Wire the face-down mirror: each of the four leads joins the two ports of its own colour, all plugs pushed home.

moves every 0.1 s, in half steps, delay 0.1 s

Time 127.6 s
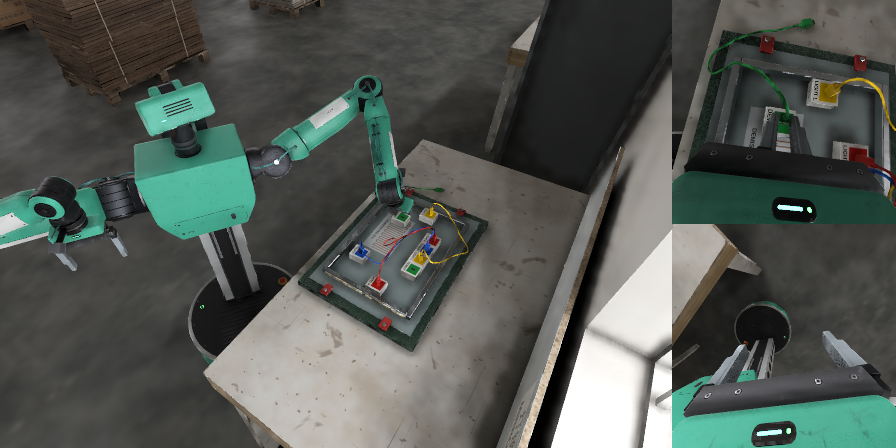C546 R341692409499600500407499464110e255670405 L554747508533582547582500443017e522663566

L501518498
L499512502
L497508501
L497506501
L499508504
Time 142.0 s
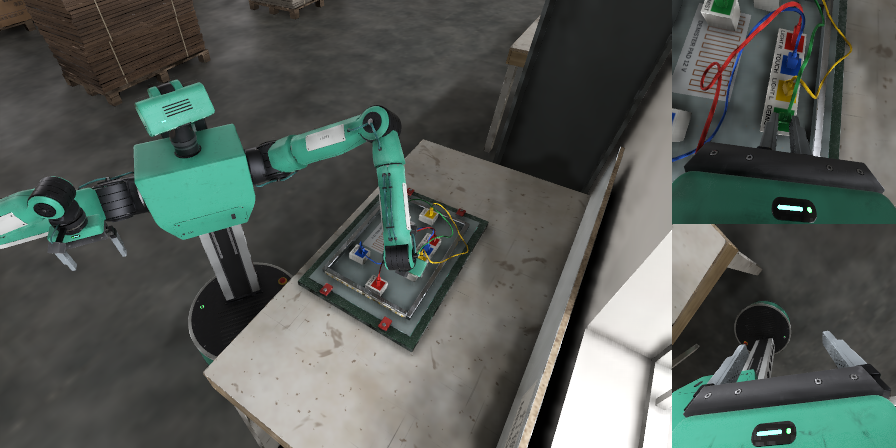C546 R341692409499600500407499464110e255670405 L555751446533581549583501444017e526650493

hold
hold
L499510502
L499516502
L499520502
L499522502
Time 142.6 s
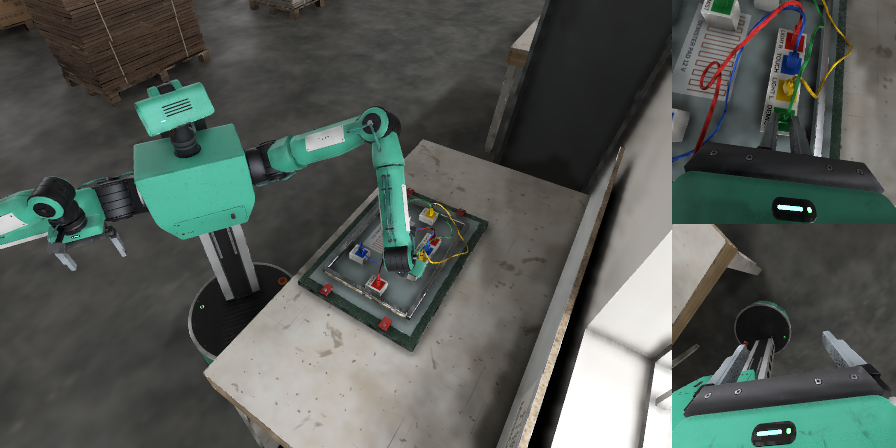C546 R341692409499600500407499464110e255670405 L555752446533580549583500444017e526650492

L499524502
L499526502
L499522502
hold
hold
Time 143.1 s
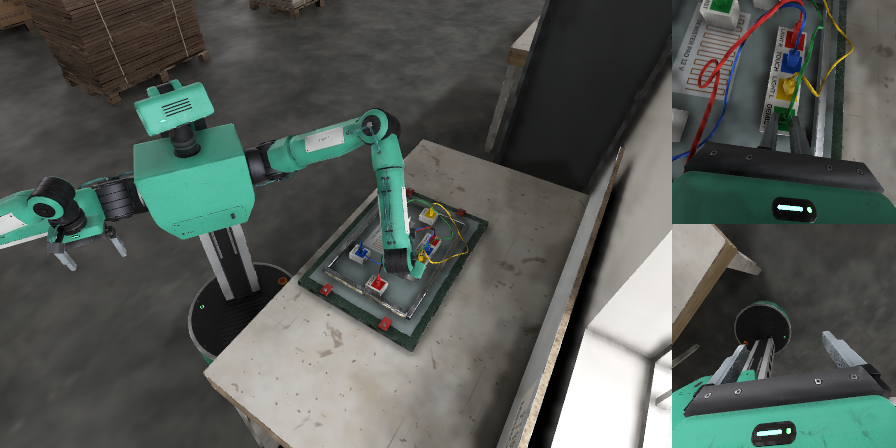C546 R340692409499600500407499464110e255670405 L555753446534580550583500444017e526651491

L499512502
L499506502
L497500501
L498496499
hold
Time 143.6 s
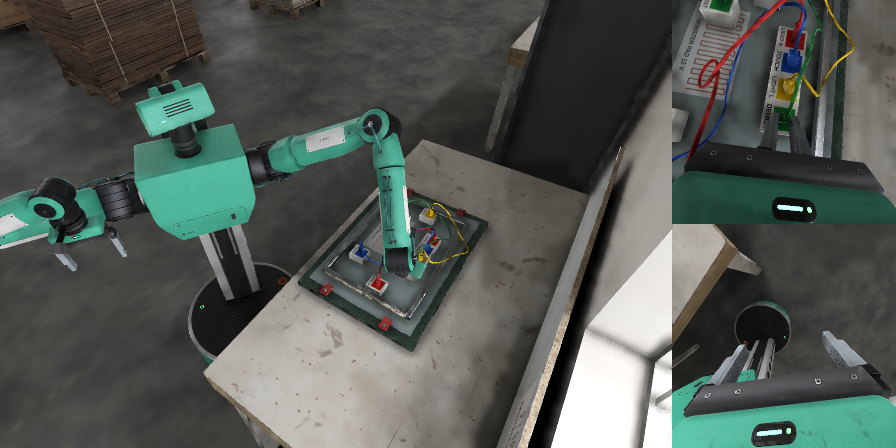C546 R341692409499600500407499464110e255670405 L555753446532581549583501444017e526651492

hold
L498496499498500499521
hold
hold
hold
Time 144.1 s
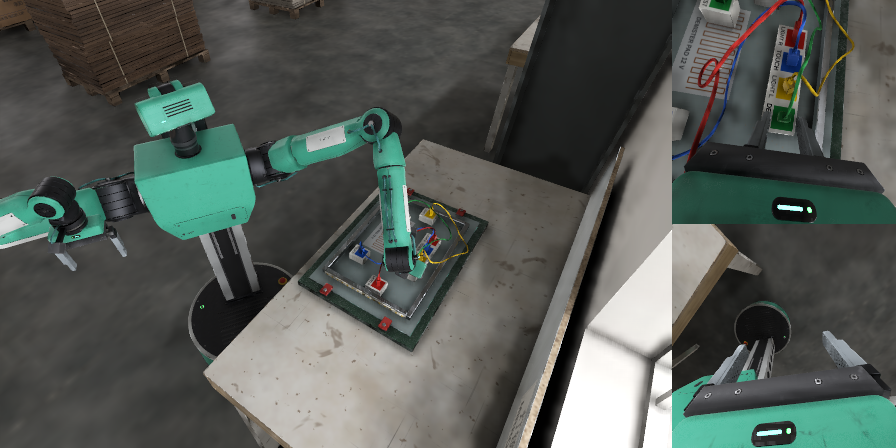C546 R341692409499600500407499464110e255670405 L555753445532581548583501444038e526650492

L498494499
L489472489
L482446476
L479424470e496488509
L479410472e497488514
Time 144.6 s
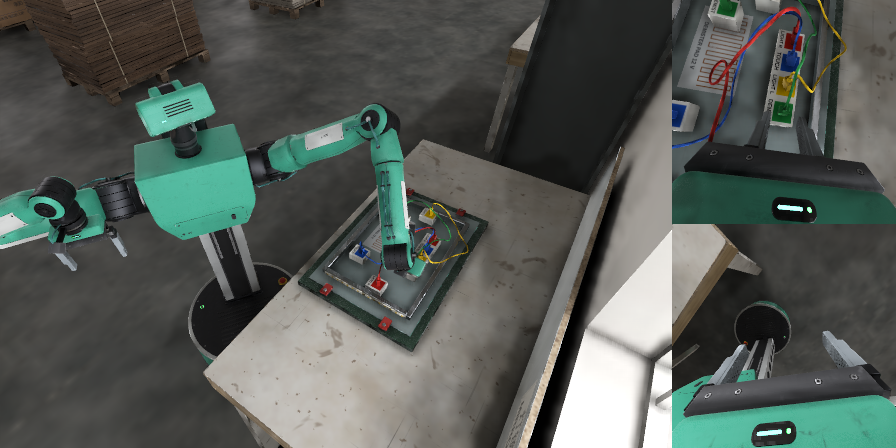C546 R341692409499600500407499464110e255670405 L552745442532582548583501444038e524647492

L485406479
L488402482
L489410489
L494420493
L496434499
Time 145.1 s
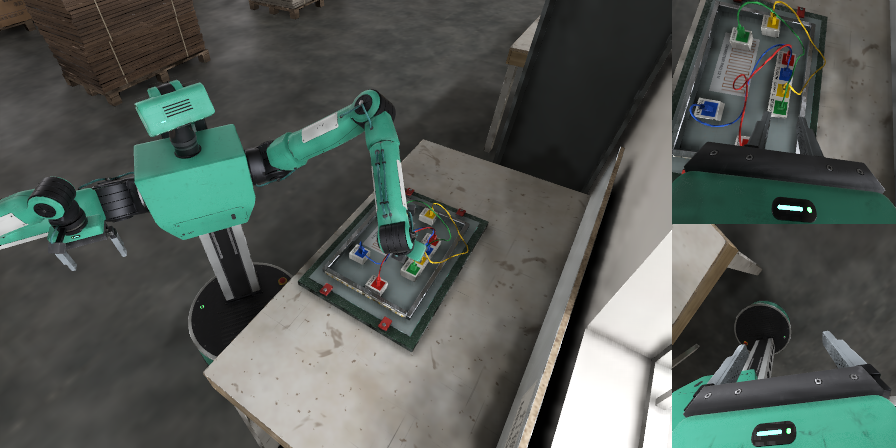C546 R341692409499600500407499464110e255670405 L548719436532582548583501444038e521640496

L497448501
L499470502
hold
hold
hold
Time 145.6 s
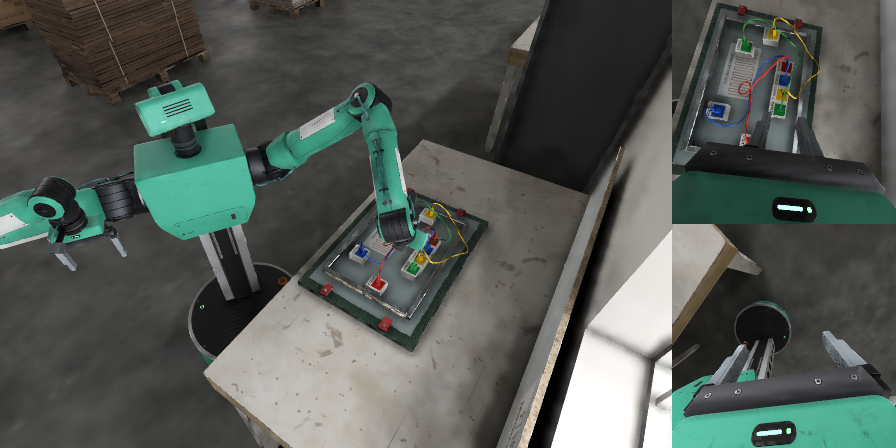C546 R341692409499600500407499464110e255670405 L548710436532582548583501444038e519636498

hold
hold
hold
hold
hold
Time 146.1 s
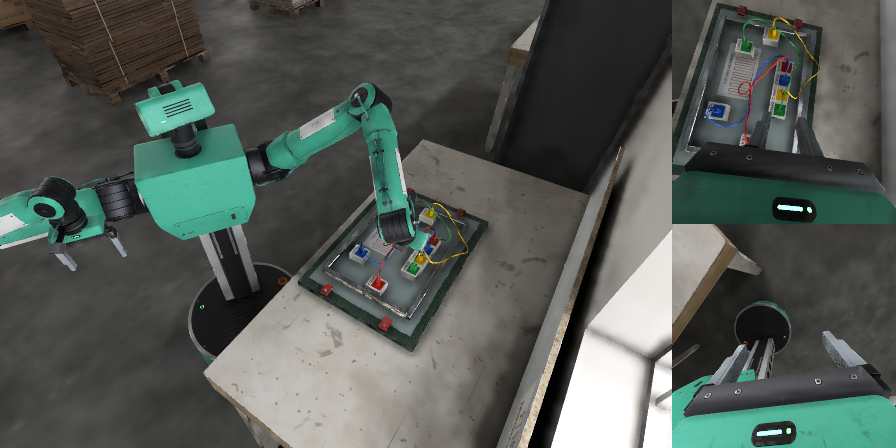C546 R341692409499600500407499464110e255670405 L548711436532582548583501444038e519636498

hold
hold
hold
hold
hold
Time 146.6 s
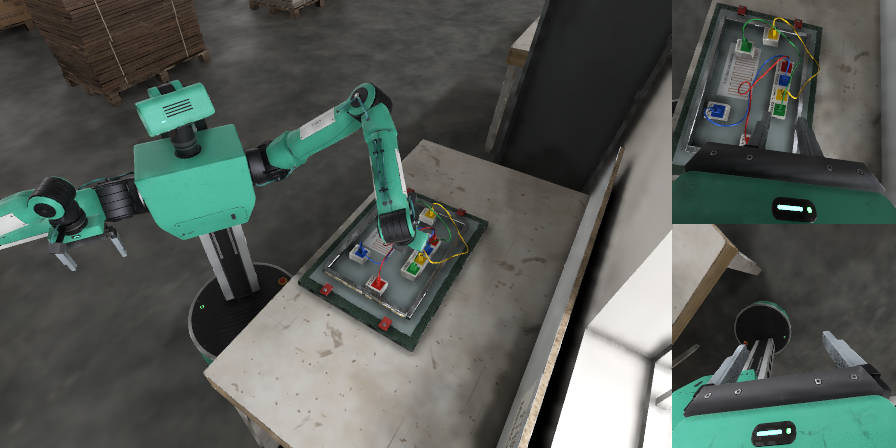C546 R341692409499600500407499464110e255670405 L548711436532582548583501444038e519636498

done
